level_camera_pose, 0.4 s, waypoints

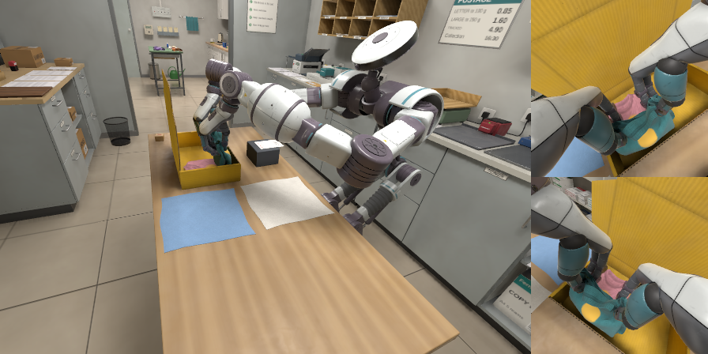R -178 400 952, 33 95 -1, -81 28 -51, 0, tips 21 52 152, 29 71 155, 4 67 153. L -141 401 858, 23 95 23, 93 -28 24, 4, tips 22 -46 153, 31 -71 154, 5 -70 154. Base. Camera 525, 4 52 86, 100 -7 0
R456600488533595499419528449000t500500500i500500500m500500500 L465600464523595523593472524004t500500500i500500500m500500500 B500500500

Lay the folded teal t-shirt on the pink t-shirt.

R448605485532595499419527449000t505532484i499473488m502489494 L458605461522595524593472524000t501478492i499515494m500506497
